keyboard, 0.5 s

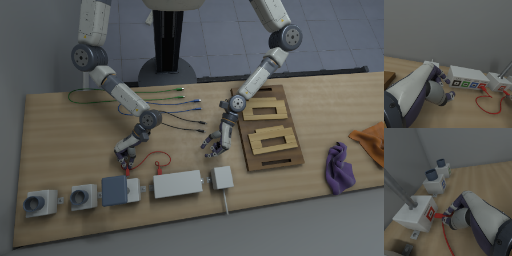R -154 872 101, 4 66 -75, -100 1 -5, 0, tips 15 35 125, 17 52 126, 6 44 65, -10 42 58, -21 41 53. L 160 824 162, -72 56 -41, -37 18 91, 12, tips 15 -28 124, 15 -66 125, 6 -44 74, -10 -41 66, -22 -39 59. Base. Camera 907, 12 95 29, 99 -13 0

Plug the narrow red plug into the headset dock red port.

R> a1 r1 s1 e1 thumb 0 2 0 index 0 -3 0 middle 0 0 1 ring 0 0 1 L> x1
